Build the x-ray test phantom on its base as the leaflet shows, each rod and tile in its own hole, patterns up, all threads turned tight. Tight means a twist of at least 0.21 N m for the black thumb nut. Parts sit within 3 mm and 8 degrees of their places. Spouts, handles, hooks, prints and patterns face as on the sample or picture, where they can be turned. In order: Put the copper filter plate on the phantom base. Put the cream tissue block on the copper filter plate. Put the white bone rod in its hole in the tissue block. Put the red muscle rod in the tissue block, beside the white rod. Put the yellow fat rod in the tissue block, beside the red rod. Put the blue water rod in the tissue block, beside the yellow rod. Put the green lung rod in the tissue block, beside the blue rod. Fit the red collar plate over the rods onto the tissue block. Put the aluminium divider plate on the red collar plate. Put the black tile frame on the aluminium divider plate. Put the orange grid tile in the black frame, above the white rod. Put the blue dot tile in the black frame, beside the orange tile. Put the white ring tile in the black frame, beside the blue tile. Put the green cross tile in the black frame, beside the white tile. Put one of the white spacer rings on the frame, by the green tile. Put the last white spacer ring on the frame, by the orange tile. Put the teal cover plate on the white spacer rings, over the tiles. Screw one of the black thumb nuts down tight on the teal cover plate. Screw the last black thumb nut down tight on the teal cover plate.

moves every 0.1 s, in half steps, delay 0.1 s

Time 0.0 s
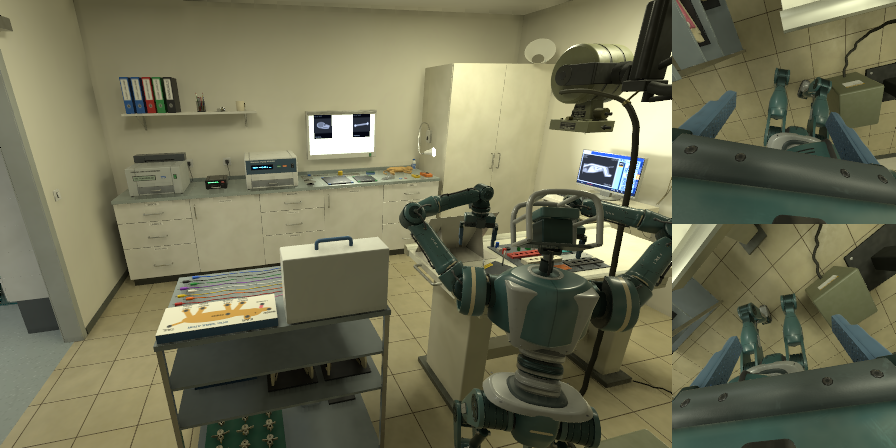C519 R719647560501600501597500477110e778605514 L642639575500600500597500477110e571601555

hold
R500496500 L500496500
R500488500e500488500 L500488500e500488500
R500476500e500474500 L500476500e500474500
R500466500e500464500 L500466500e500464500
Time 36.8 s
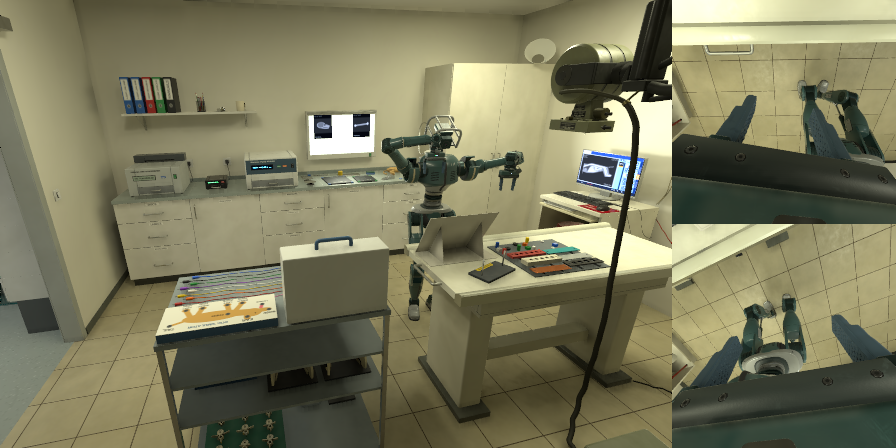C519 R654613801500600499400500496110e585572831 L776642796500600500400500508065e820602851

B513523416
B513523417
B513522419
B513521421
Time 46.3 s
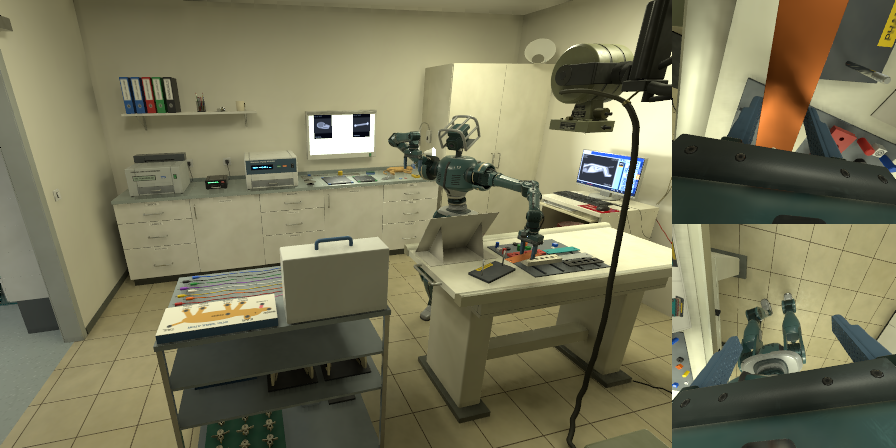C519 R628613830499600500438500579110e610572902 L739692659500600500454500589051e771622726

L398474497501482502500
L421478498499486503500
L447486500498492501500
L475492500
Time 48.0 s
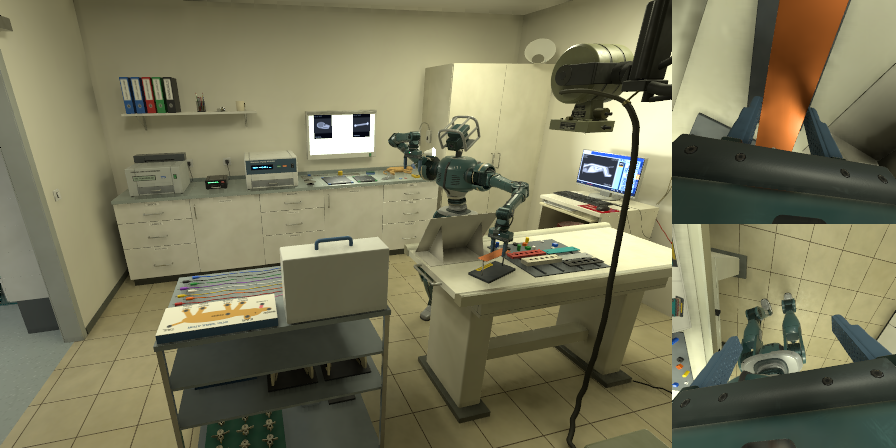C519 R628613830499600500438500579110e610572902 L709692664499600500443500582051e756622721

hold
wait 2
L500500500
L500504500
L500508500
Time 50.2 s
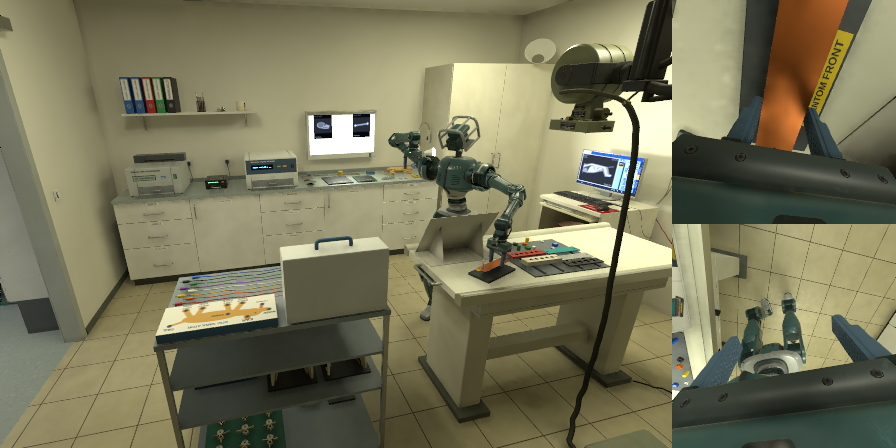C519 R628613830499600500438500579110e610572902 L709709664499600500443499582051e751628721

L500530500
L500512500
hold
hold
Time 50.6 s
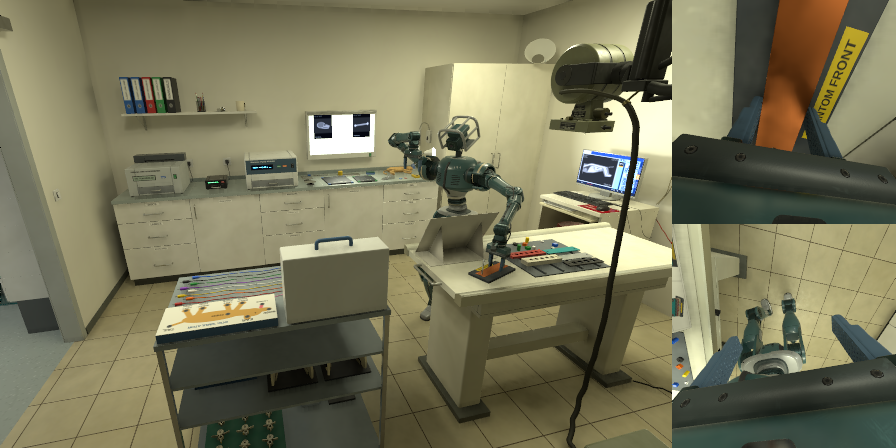C519 R628613830499600500438500579110e610572902 L709712664499600500443500582051e750629721

L500500500
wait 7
L500498500500500500510
L500500500
hold
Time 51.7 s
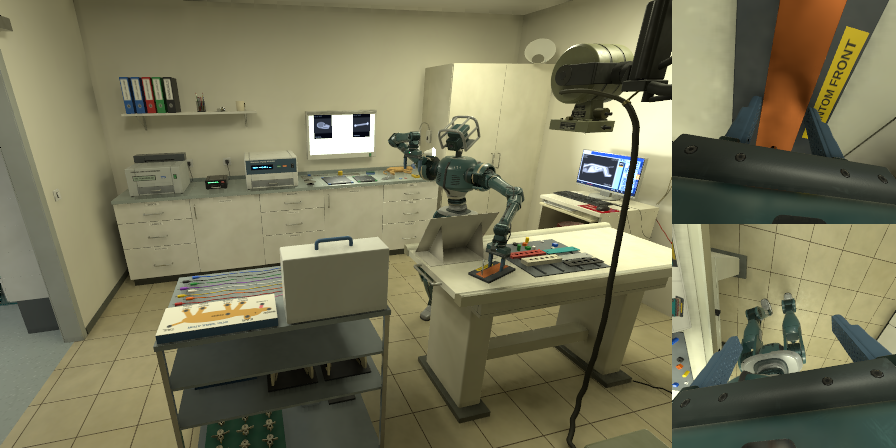C519 R628613830499600500438500579110e610572902 L709712664499600500443500582061e750629721

hold
hold
L504488503500502500500
L511470508
L530460522500504500500
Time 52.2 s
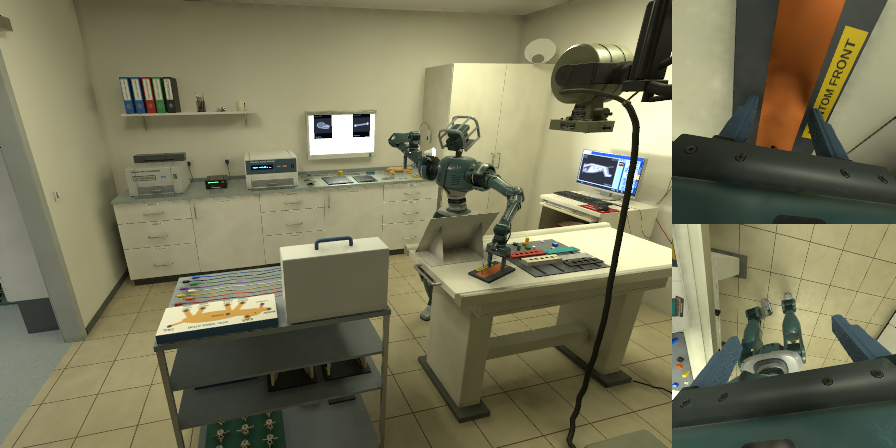C519 R628613830499600500438500579110e610572902 L709711664499600500444500583061e753628721

L556462542502510499504
L575472557500512500500
L586484564500514500500
L597490560502516499500
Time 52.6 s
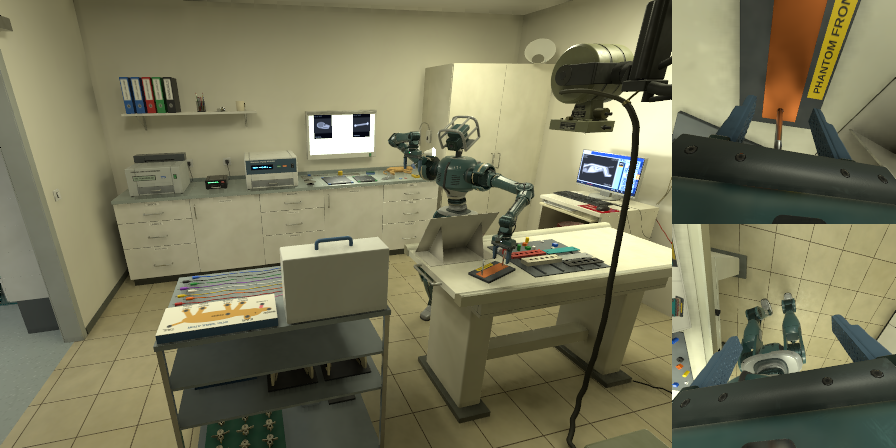C519 R628613830499600500438500579110e610572902 L723703674499600499450501587065e775623728

L606492551502516499500
L612494536503516501500
L615494521503518501500e568492556
L617492508502518499500e559496552
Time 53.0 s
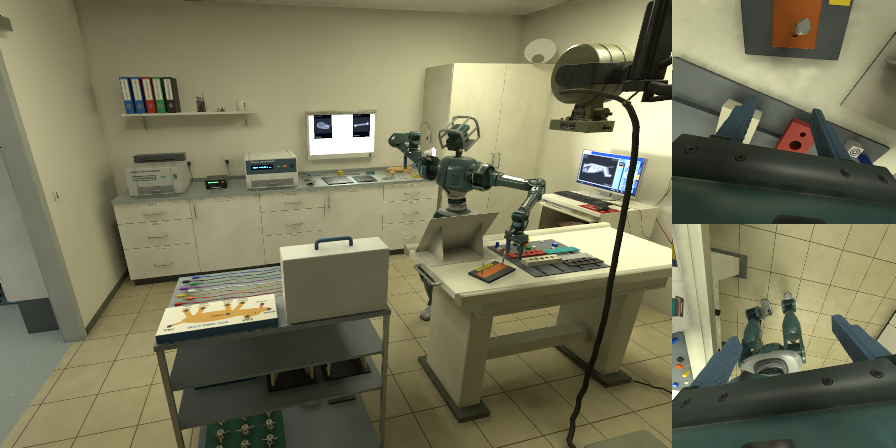C519 R628613830499600500438500579110e610572902 L746702684499600500461500592065e793620741

L618492499500516500500e546498545
L616494491500514500500e534498536
L610494485502514499500e523498526
L592494485502512499500e515498515
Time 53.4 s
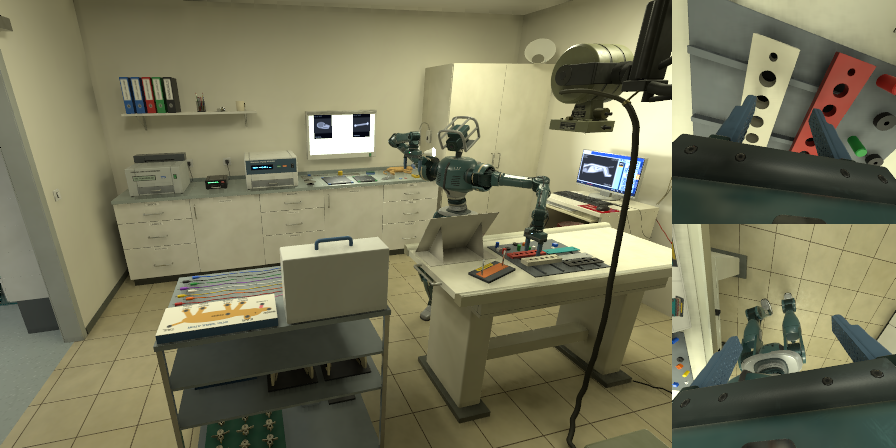C519 R628613830499600500438500579110e610572902 L772700683499600500473500596065e801620749

L566496486500510500500e507500508
L537500493499506498500
L514500497
hold
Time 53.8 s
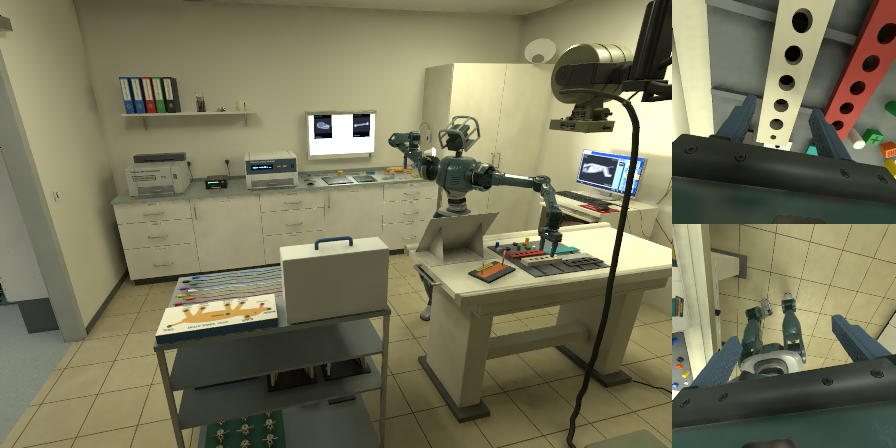C519 R628613830499600500438500579110e610572902 L785699681499600500479500598065e802620750

hold
L497504499
L499524498
L502546499
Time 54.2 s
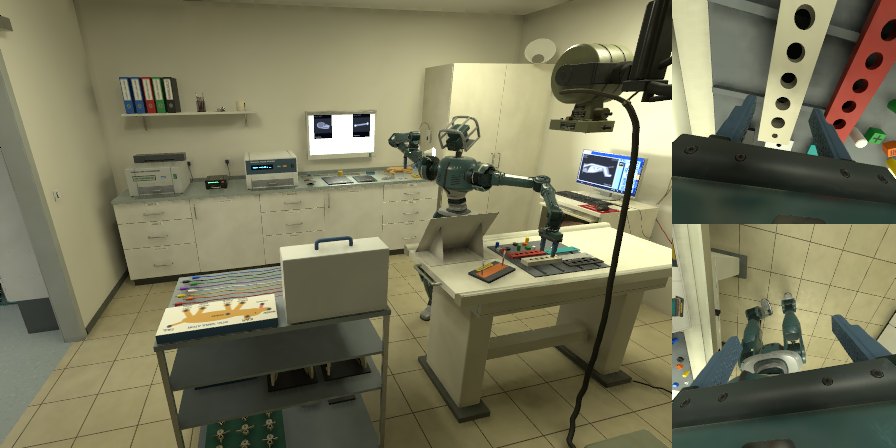C519 R628613830499600500438500579110e610572902 L785700680500600500479500598065e801620749

L503550501
L503542501498500501479
L502522499
L500506500
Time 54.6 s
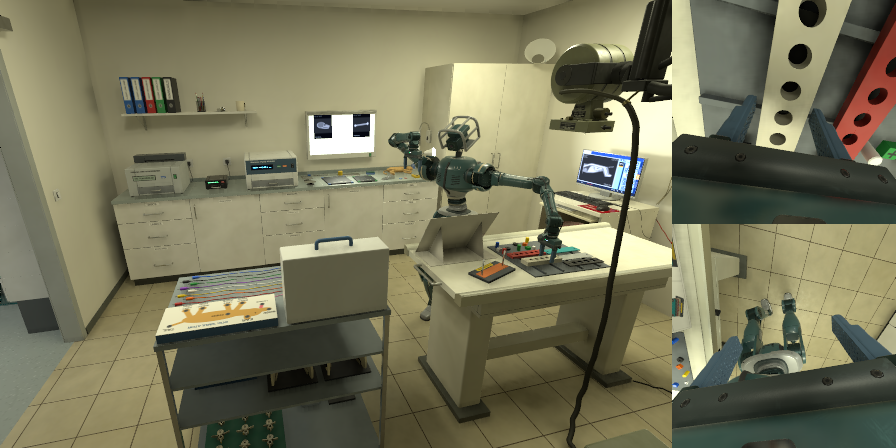C519 R628613830499600500438500579110e610572902 L785710680499600499479500598056e799621747

hold
L497498499
L488482495500498500500
L472464490500494500490
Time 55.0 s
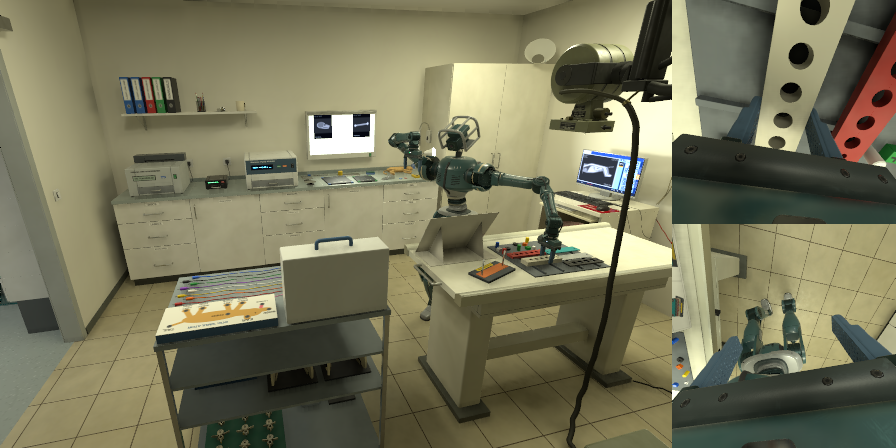C519 R628613830499600500438500579110e610572902 L785710680500600500478500598052e799621747

L447458483500490500500
L427460476500488500500
L412462469500486500500
L402466467500484500500
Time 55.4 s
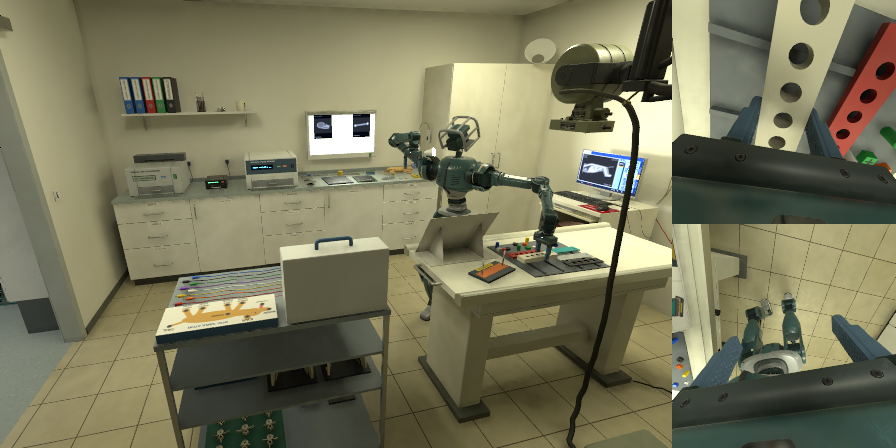C519 R628613830499600500438500579110e610572902 L772701676500600500471500596052e794621742

L394466465500482500500
L390464463498482501500
L387464462498482501500
L388464464500482500500
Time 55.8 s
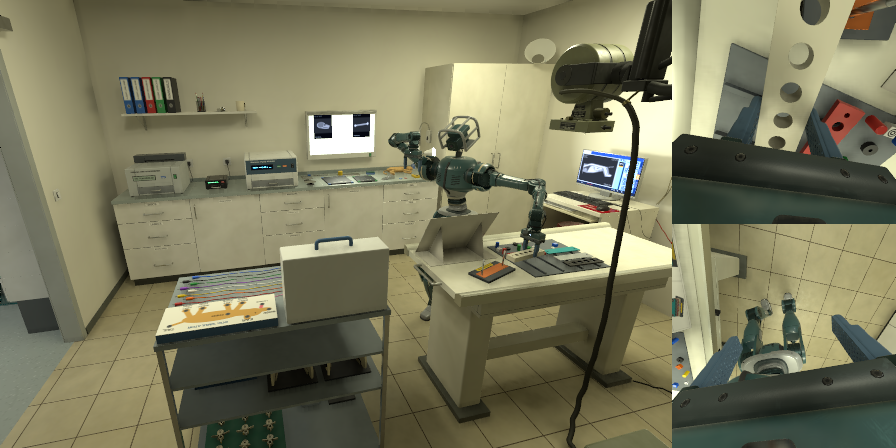C519 R628613830499600500438500579110e610572902 L748694668500600500458500591052e781622732

L391464464500482500500e418494456
Re498498501 L399466467498484501500e418488463
L421472473498488501500
L447482483498492501500
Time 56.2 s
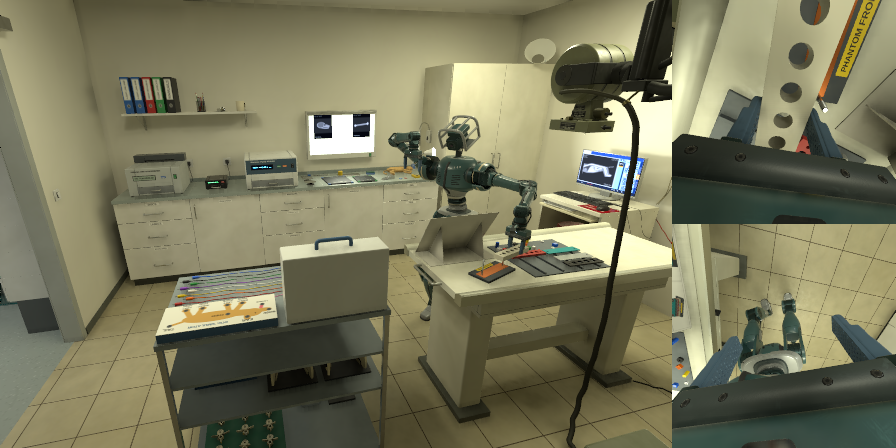C519 R628613830499600500438500579110e610571902 L725686661500600500447500585052e764620723

L475490491
L494496497500498500500
hold
hold
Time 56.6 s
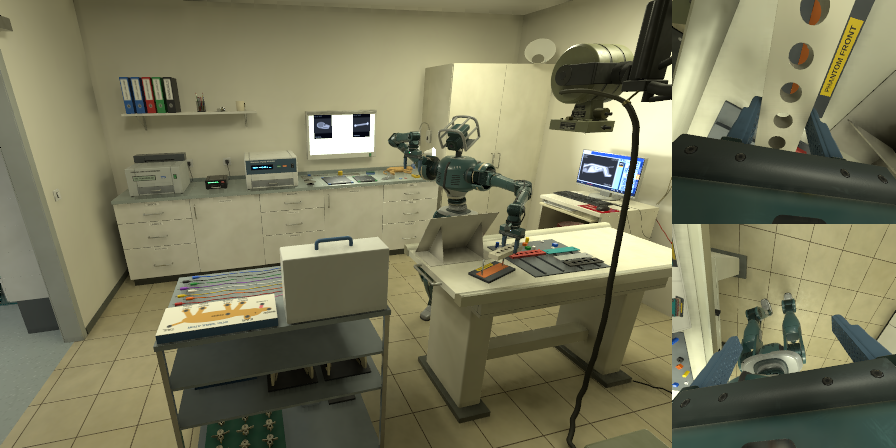C519 R628613830499600500438500579110e610571902 L721685659500600500444500583052e760620722

hold
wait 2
L503498501
hold
hold
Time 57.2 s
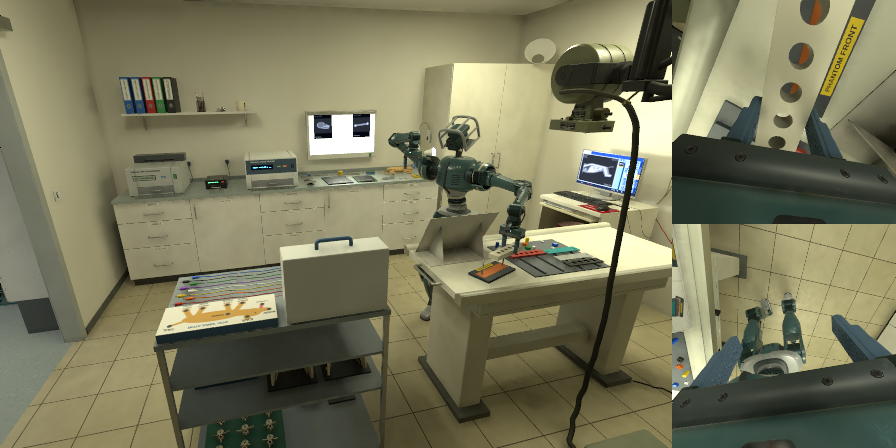C519 R628613830499600500438500579110e610571902 L721685659500600500444500583052e761620723

hold
L482502508499500503500
L465506515
L454508521
L453508522
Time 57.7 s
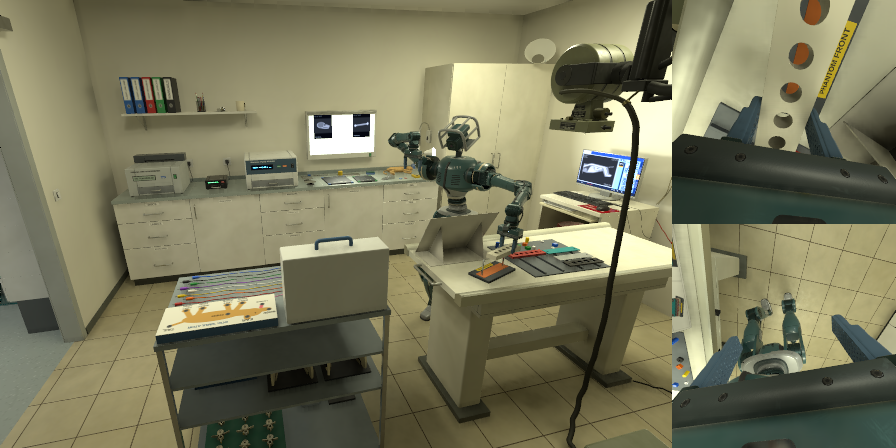C519 R628613830499600500438500579110e610571902 L716686661500600500444500583052e759621722

L465508515499500503500
L482510508
L493512504
L498512501
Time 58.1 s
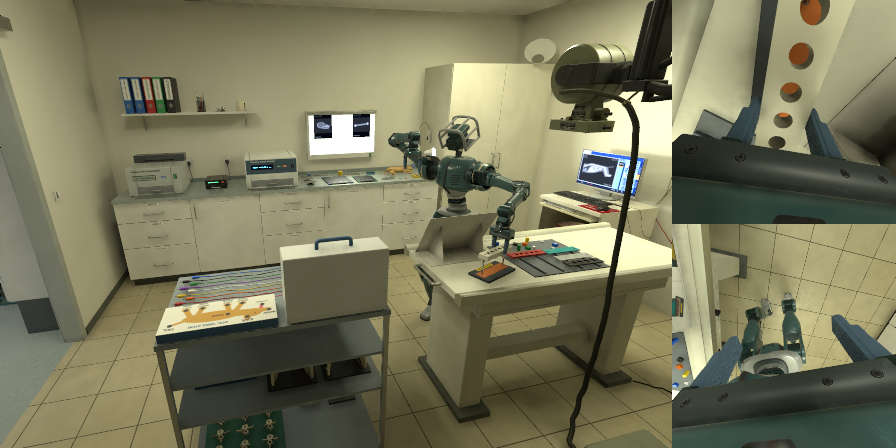C519 R628613830499600500438500579110e610571902 L710689664499600499444500583052e758622722

L500508500
hold
hold
hold
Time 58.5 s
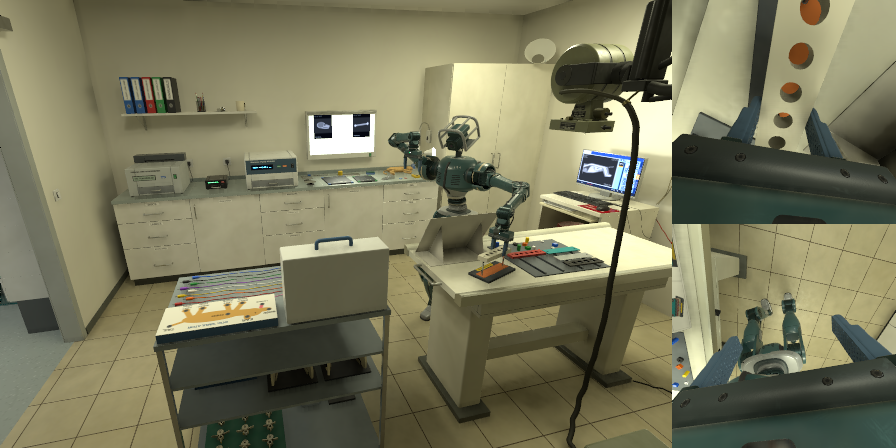C519 R628613830499600500438500579110e610571902 L709690664499600499444500583052e758622722

hold
hold
L499496498
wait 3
L498500501
L498504501
L498508501500498500500
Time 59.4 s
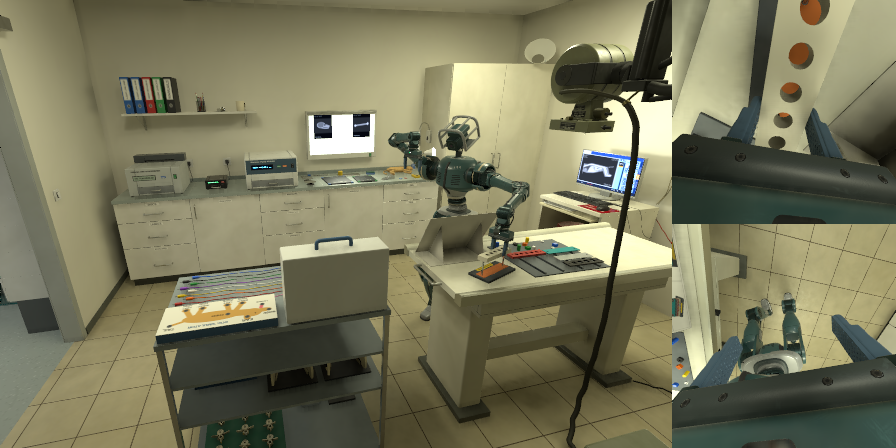C519 R628613830499600500438500579110e610571902 L709690664499600499444500583052e757622722

L500508500
L500508500500500500500
L500506500
L500506500
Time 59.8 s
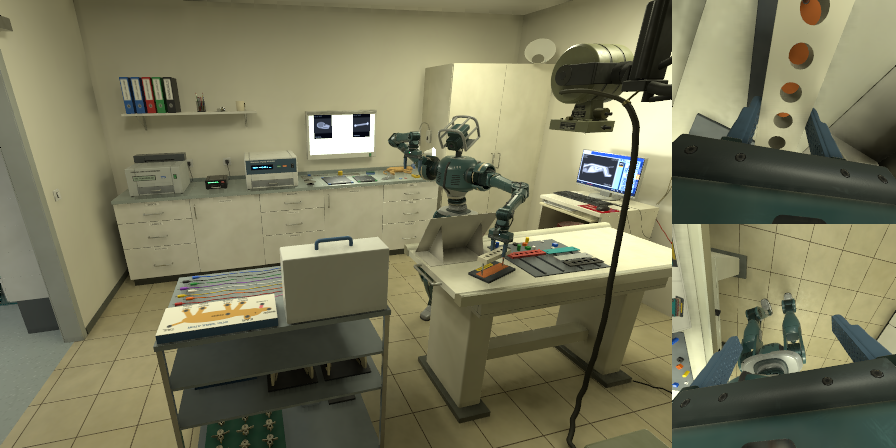C519 R628613830499600500438500579110e610571902 L709693664499600500443500582052e756623722

L500508500
L500508500
L500508500
hold
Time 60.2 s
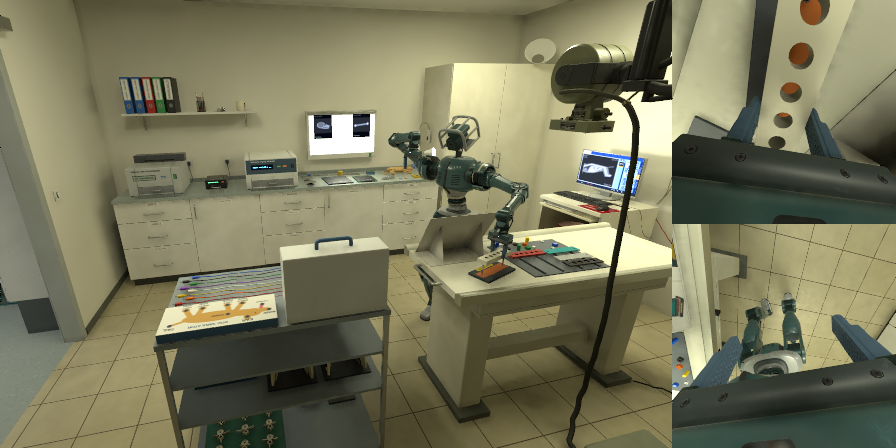C519 R628613830499600500438500579110e610571902 L709695664499600500443500582052e756624721

L500500500
hold
hold
L500518500
L500540500e490508499
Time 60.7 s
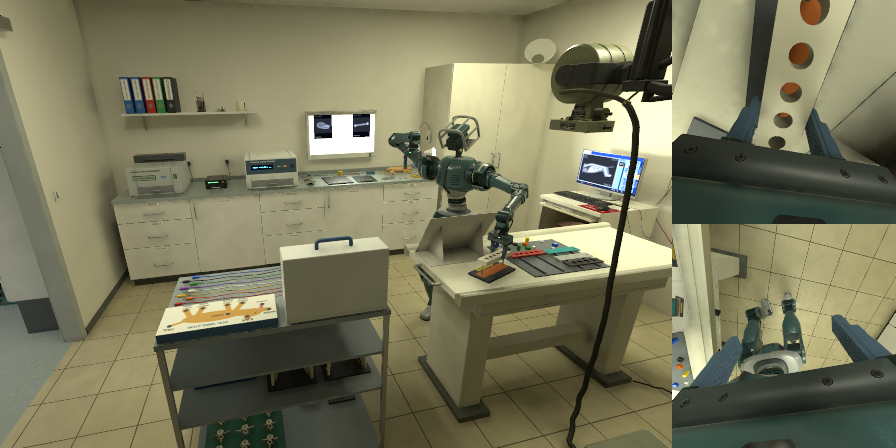C519 R628613830499600500438500579110e610571902 L709696664499600500443500582052e756624721

L500556500e485516497
L500558500e482522496
L500546500e486516499
L500528500
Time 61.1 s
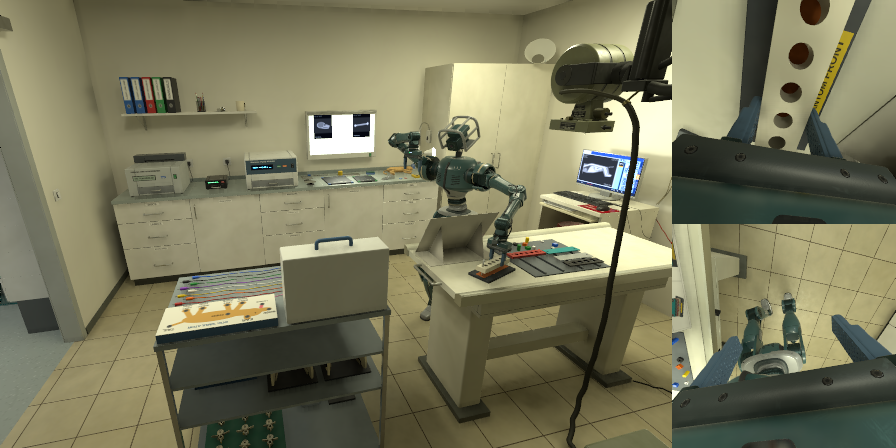C519 R628613830499600500438500579110e610572902 L709708664499600500443500582052e752628721

hold
L500502500
L500498500
hold
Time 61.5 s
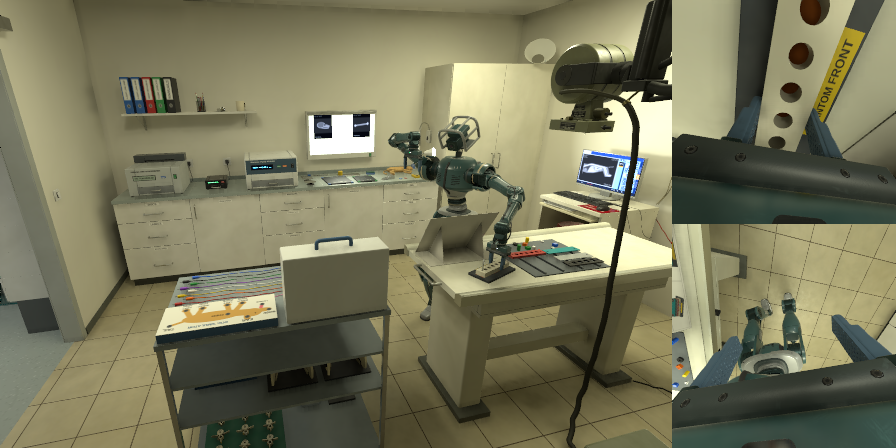C519 R628613830499600500438500579110e610572902 L709711664499600500443500582052e751629721

L500500500500500500510
hold
hold
hold
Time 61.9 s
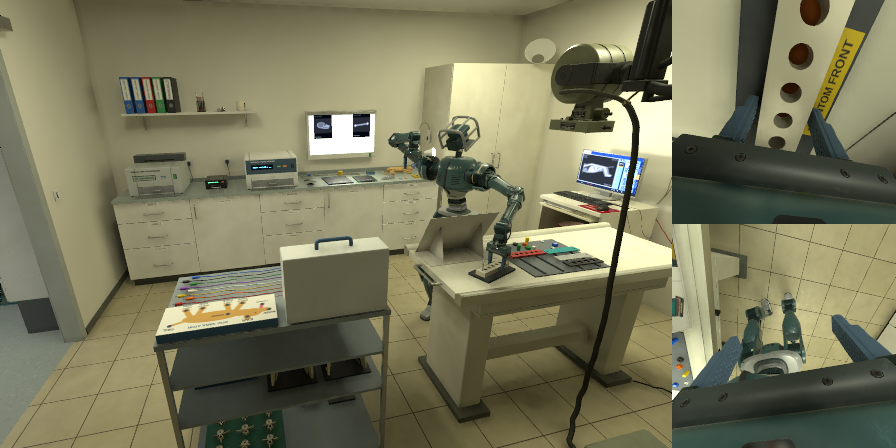C519 R628613830499600500438500579110e610572902 L709710664499600500443500582062e751629721

L500496500
L500478500
L504462503
L516460512500494500500
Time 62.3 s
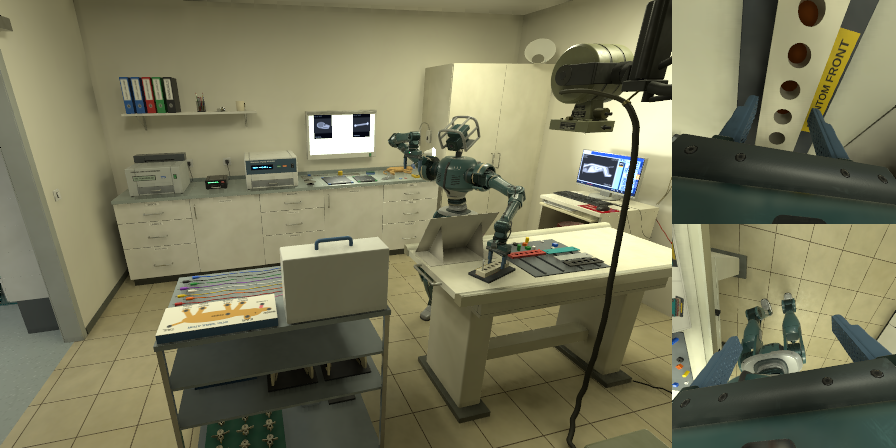C519 R628613830499600500438500579110e610572902 L709706664499600499443500582062e753627721

L533466523500488500471
L558480539500482500500
L577492553500476500500
L589496561500470500500
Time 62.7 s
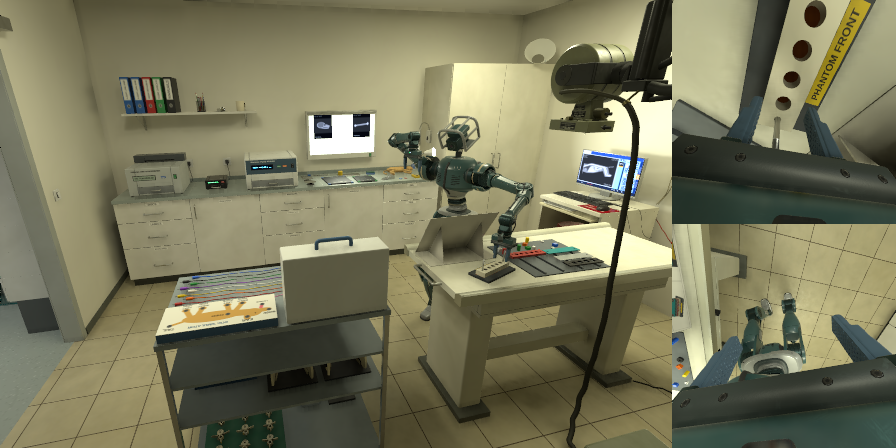C519 R628613830499600500438500579110e610572902 L721701672499600499433500574043e770623726

L593496565500468500500
L594496567503470501500
L594498567503470501500
L594498567500470500500e583490571
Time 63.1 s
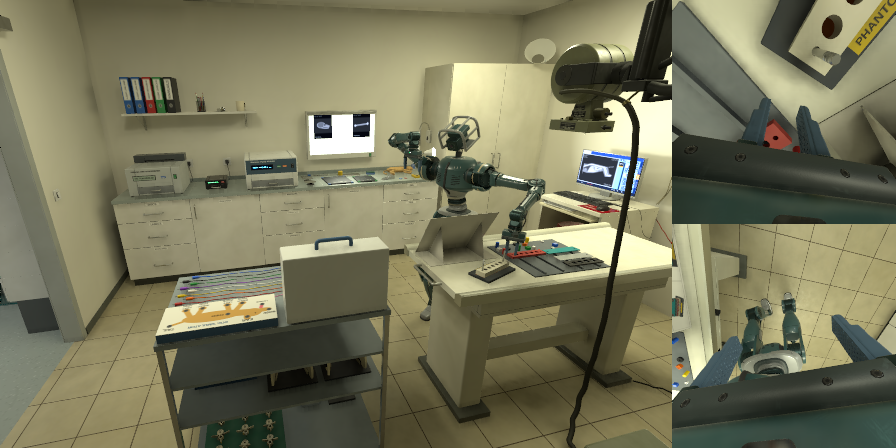C519 R628613830499600500438500579110e610572902 L742701686499600499417500556033e791621739

L594496567500470500500e578492578
L596496566502468499500e570492585
L596496566502468499500e559490586
L594498567502470499500e551488588
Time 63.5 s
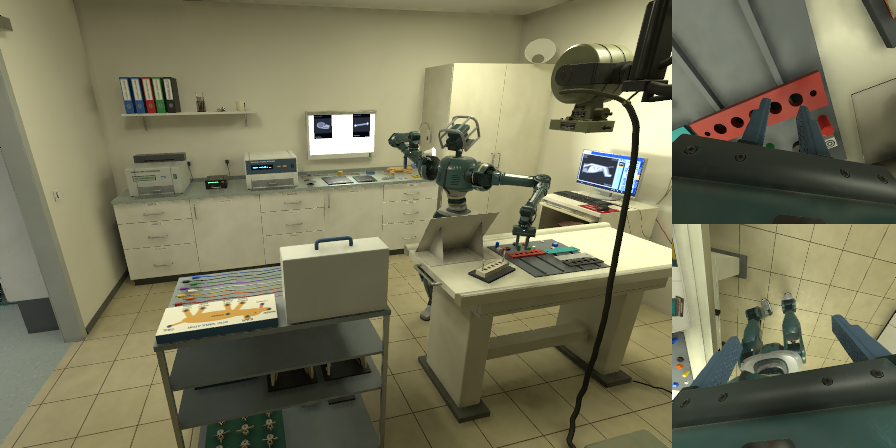C519 R628613830499600500438500579110e610572902 L763700701500600499406500535033e807619758

L593496565500470500500e544486592
L591496561500470500500e535484588
L585498558502472499500e526484579
L564498545502478499500e516490562
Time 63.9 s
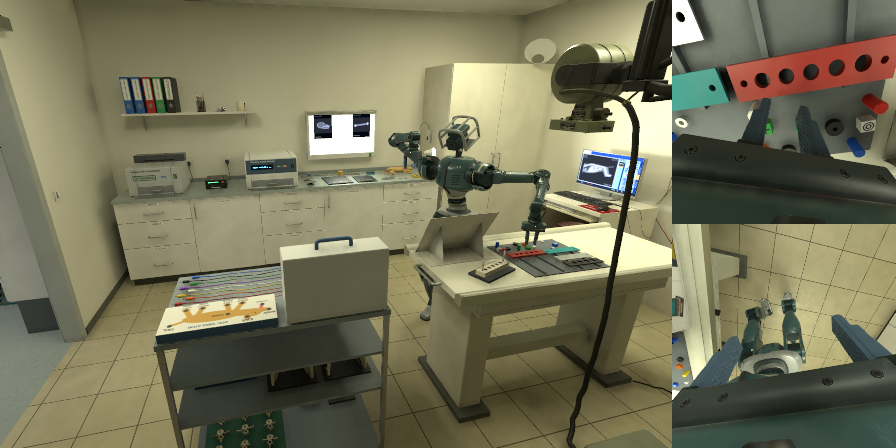C519 R628612830499600500438500579110e610571902 L783699715500600499401500513033e815615778

L542498530500486500500
L521498513
hold
hold
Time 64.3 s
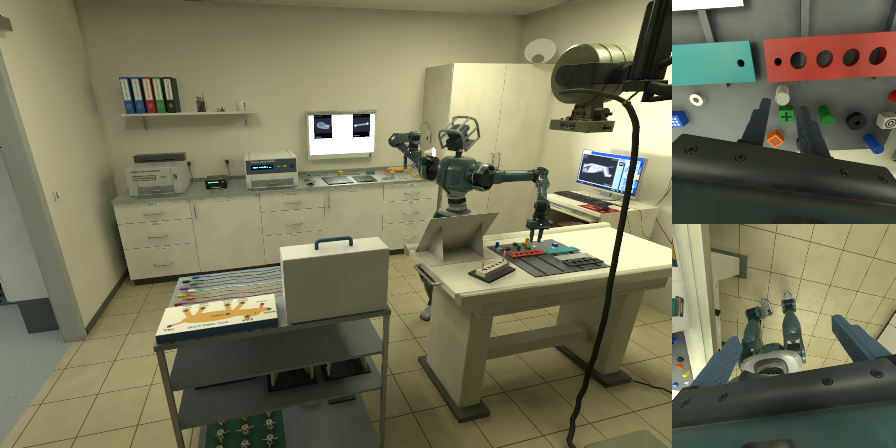C519 R628613830499600500438500579110e610572902 L789699719500600499400500506033e816614784

L500500500
L500504500
L503522501503500501500
L502540499
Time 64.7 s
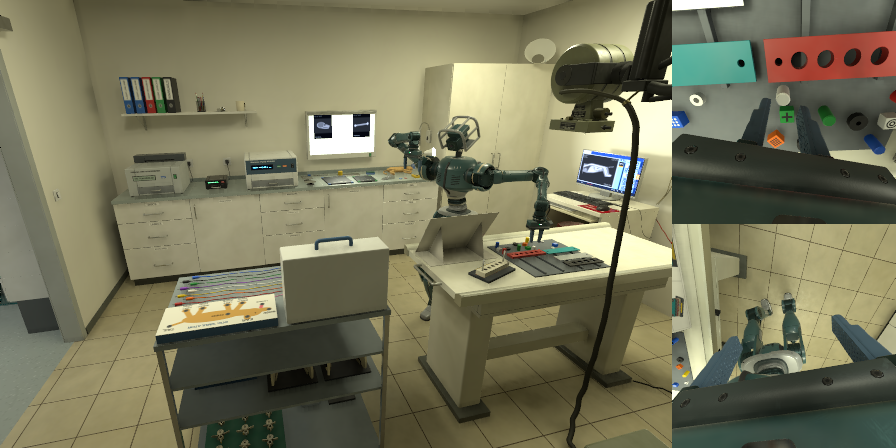C519 R628613830499600500438500579110e610572902 L789701719500600500400500506033e816615783

L500542500
L500536500500500500479
L500520500
hold
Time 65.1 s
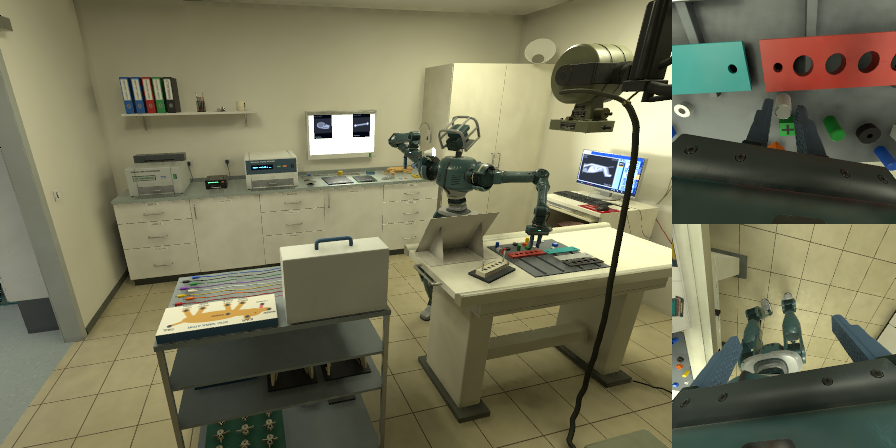C519 R628613830499600500438500579110e610572902 L789708719500600500400500506019e815617780

L500500500
L500498500
L499480498500500500492
L493460495500502500500e501492506
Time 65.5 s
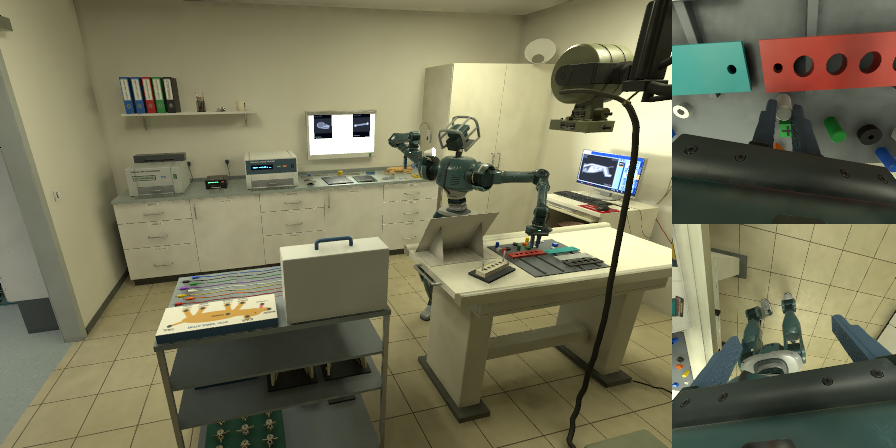C519 R628613830499600500438500579110e610572902 L789707718500600500400500506018e815616780

L470450480500510500500e498494492
L445448462500520500500e489498460
L424456449502528499500e481504437
L413466438500532500500e472506421
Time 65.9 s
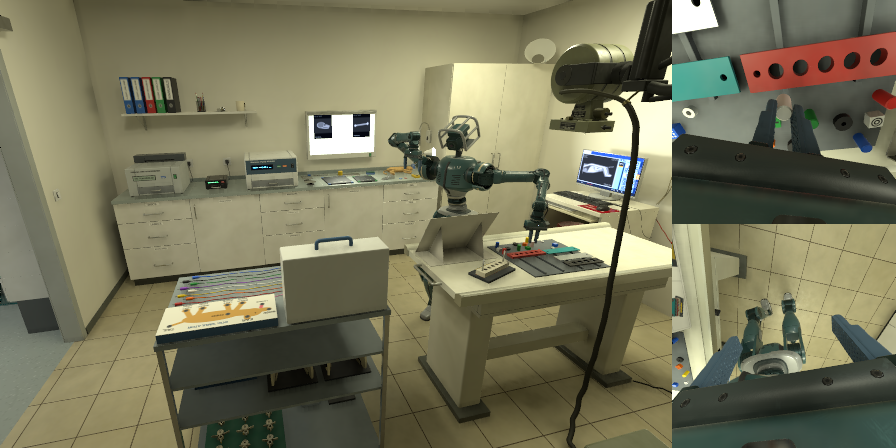C519 R628613830499600500438500579110e610571902 L778696711500600500402500520018e814615773

L411472438500532500500e465512416
L409470439500532500500e458508416
L409470439500532500500e455512420
L410470436500532500500e445514421
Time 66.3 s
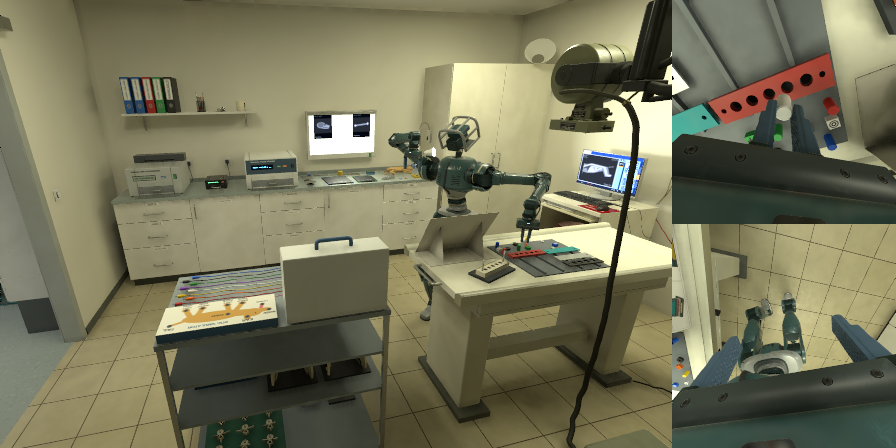C519 R628613830499600500438500579110e610572902 L758689698500600501410500544018e805618755

L410470436498532501500
L409472439498534501500
L408470437498534501500
L411470438499532498500
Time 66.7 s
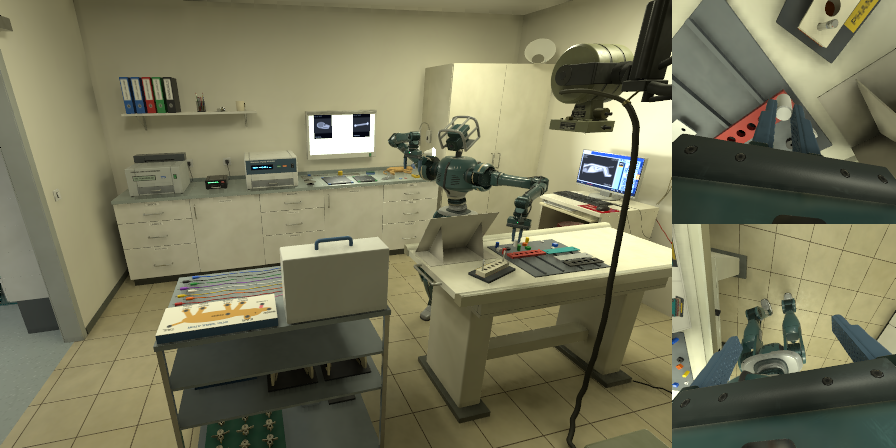C519 R628613830499600500438500579110e610572902 L738682684500600501424499565018e790620738

L414472440499530498500
L419476444500528500500
L434498454498524501500
L448526465498520501500
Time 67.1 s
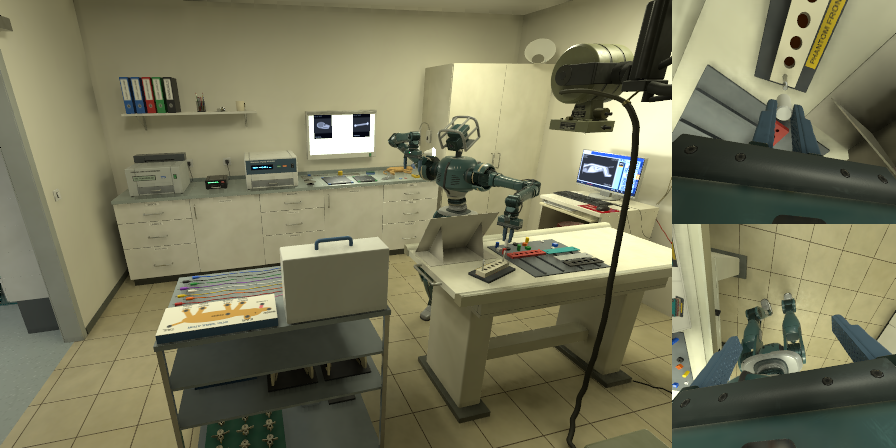C519 R628613830499600500438500579110e610572902 L720678672500600501440499580018e772621727

L473556481
L492574493e482510492
L502568499e491508496
L502548499
